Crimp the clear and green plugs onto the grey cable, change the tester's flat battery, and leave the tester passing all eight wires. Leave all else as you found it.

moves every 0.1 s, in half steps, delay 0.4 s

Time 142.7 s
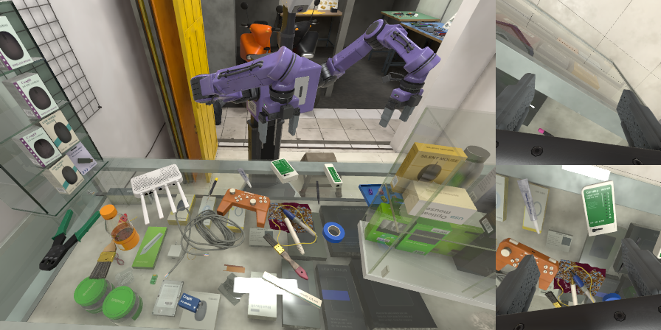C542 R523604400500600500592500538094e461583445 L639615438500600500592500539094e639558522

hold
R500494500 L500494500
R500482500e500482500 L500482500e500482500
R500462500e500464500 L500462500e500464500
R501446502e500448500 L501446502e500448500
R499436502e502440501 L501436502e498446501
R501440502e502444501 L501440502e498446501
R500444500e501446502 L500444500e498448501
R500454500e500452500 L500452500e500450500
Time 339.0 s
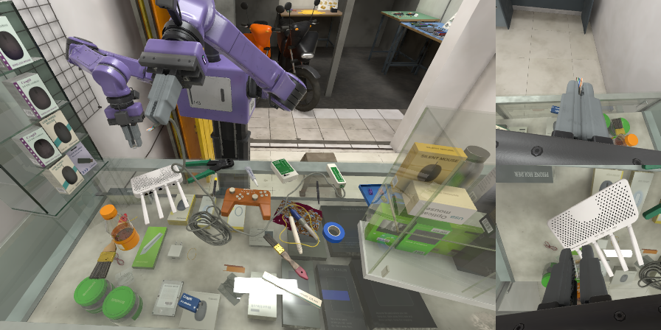C542 R408611398504599483598500520011e349559469 L464545326480553418403500524004e528570408

L565530510530444504500
L587540516543424505500e468466513
L588540520543424507500e457468509
L574532520537434507500
L558528518529444507500
L555528521527442509500
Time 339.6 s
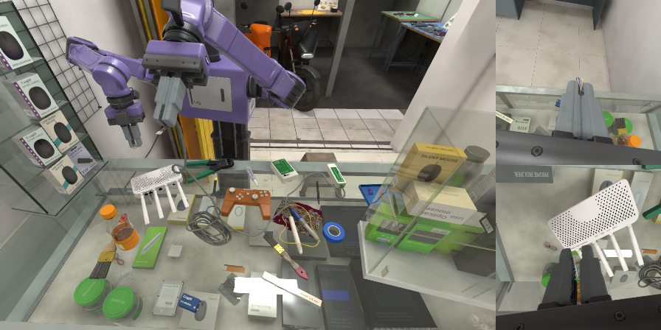C542 R408611398504599483598500520011e349559469 L469547327490559420401497510004e527568409

L559534528530432513500
L561536534531422517500e461458525
L557536535527418518500e458458530
L546526531519428518500e465466526
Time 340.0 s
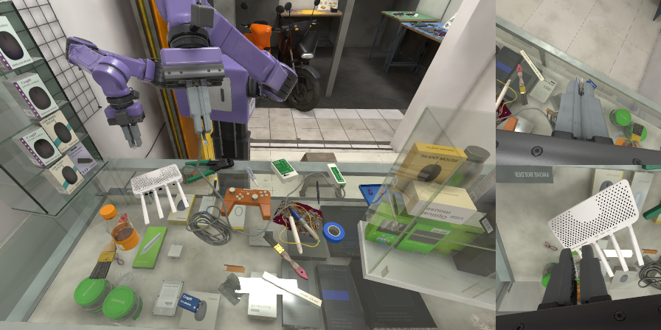C542 R408611398504599483598500520011e349559469 L483554330519577440407495463004e519562411

L535522530513440517500e474482513
L529522532511438518500e480490509
L528528536509426520500e487494507
L523530539508418521500e502488508
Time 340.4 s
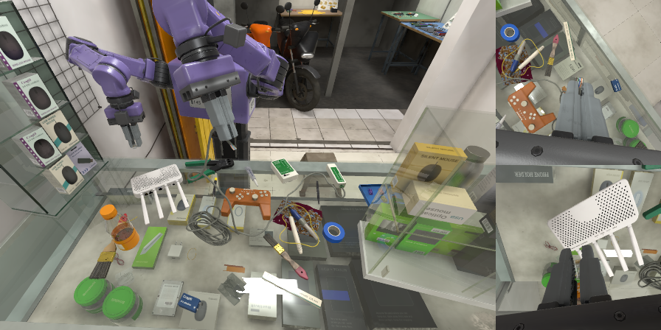C542 R408611398504599483598500520011e349559469 L494561336534588468435497424004e513555415

L518532543508414521500e520480511
L512534544505412519500e531470517
L505534544503408520500e541464522
L499534544500408516500e546462527
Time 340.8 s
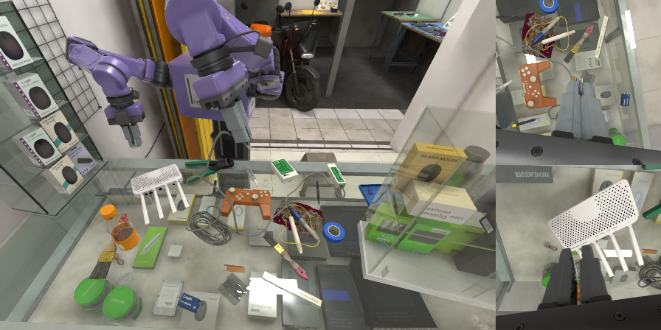C542 R408611398504599483598500520011e349559469 L499564341533593485465497406004e510554416

L492532541497410513500e544462528
L489528536498424509500
L487522528498436507500
L480522528498434507500
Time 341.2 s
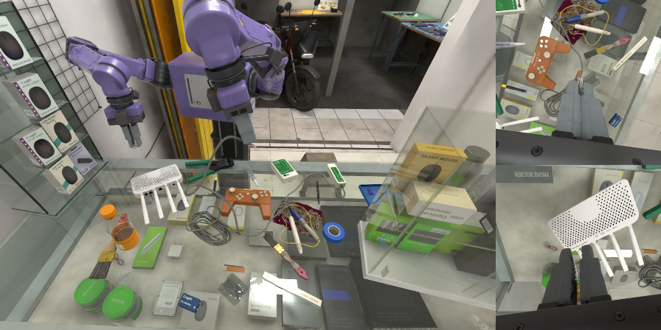C542 R408611398504599483598500520011e349559469 L501570348525597503519498402004e515549419

L475526529497424505500
L469528533497414505500
L464528530497414505500e513478526
L467524525497426503500e511484520
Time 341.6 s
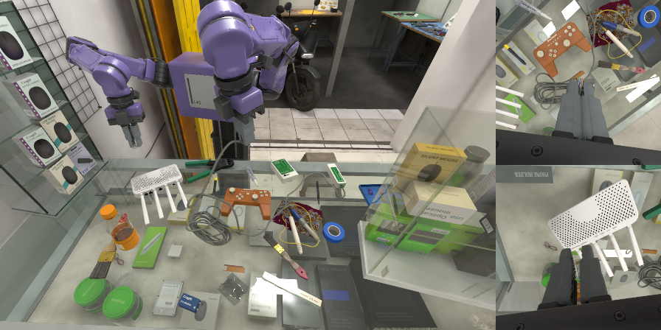C542 R408611398504599483598500520011e349559469 L499576355514598511568499426004e522542425

L470520518499438502500
L465520517500436500500
L456524520501424502500
L446530524500414500500
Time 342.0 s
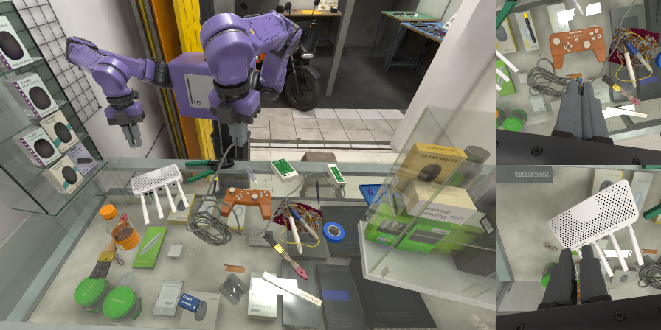C542 R408611398504599483598500520011e349559469 L494580360506599514593500464004e524538429

L448528524500414500500
L465520517500440500500
hold
hold
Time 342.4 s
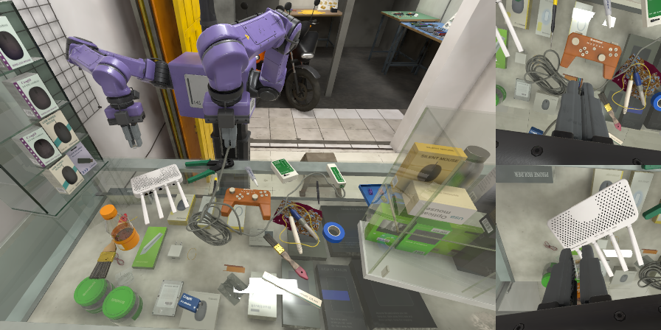C542 R408611398504599483598500520011e349559469 L488584363499599514600500506004e523536432

hold
hold
hold
hold
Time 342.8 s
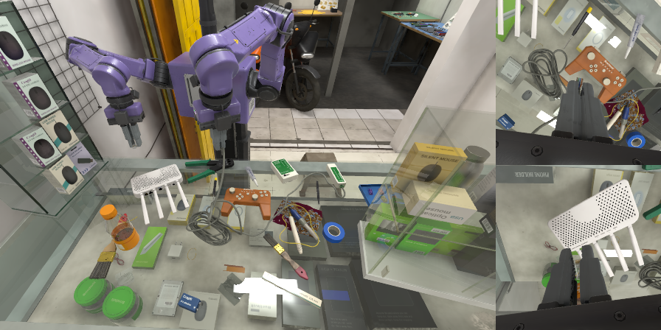C542 R408611398504598483598500520011e349559469 L481588367494599512590500544004e519533436

B496500500
B484500500
B468500500
B454500502
